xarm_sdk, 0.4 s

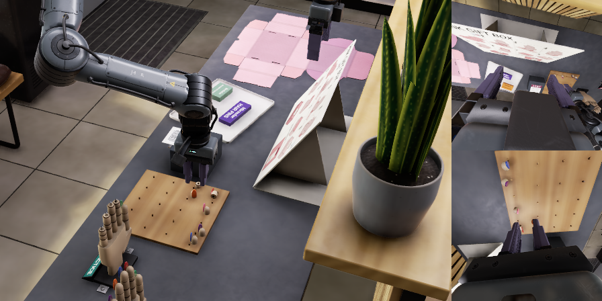R 373 -353 116, -1 4 -100, -99 -12 0, 27. L 575 -54 377, 0 0 -100, 0 -100 0, 94. Base. Camera 821 -1441 1163, -25 73 -63, 94 35 3
right.set_servo_cartesian([372.8, -353.0, 115.6, 179.9, 2.2, -83.1])
right.set_gripper_position(242)
left.set_servo_cartesian([575.3, -54.0, 376.6, -180.0, 0.0, 0.0])
left.set_gripper_position(850)
base.move(0.0, 0.0, 0.0)

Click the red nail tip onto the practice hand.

right.set_servo_cartesian([399.2, -302.7, 71.1, 180.0, 0.3, -81.1])
left.set_servo_cartesian([575.2, -54.0, 376.6, -180.0, 0.0, 0.0])
